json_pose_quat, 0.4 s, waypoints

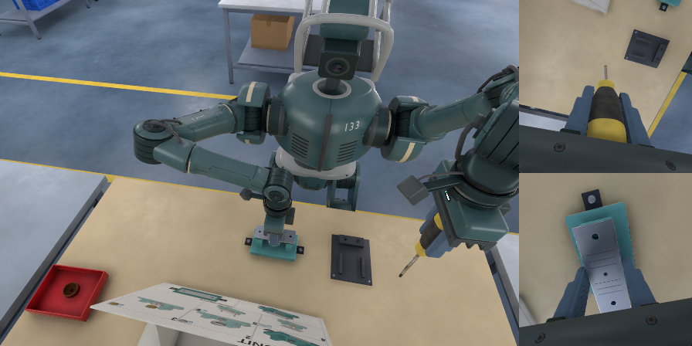R 328 -99 71, 0 -1 -100, -100 1 0, 39. L 479 159 380, -1 0 -100, -100 -5 1, 29. Base. Camera 758 -59 790, -66 -13 -74, -18 98 -1
{"right": {"position": [0.328, -0.099, 0.071], "rotation": [0.001, 0.705, -0.709, 0.003], "gripper": 0.039}, "left": {"position": [0.479, 0.159, 0.380], "rotation": [0.003, 0.725, -0.689, -0.001], "gripper": 0.029}, "base": [0.000, 0.000, 0.000]}

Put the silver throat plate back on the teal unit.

{"right": {"position": [0.329, -0.099, 0.064], "rotation": [0.001, 0.704, -0.710, 0.003], "gripper": 0.029}, "left": {"gripper": 0.000}}
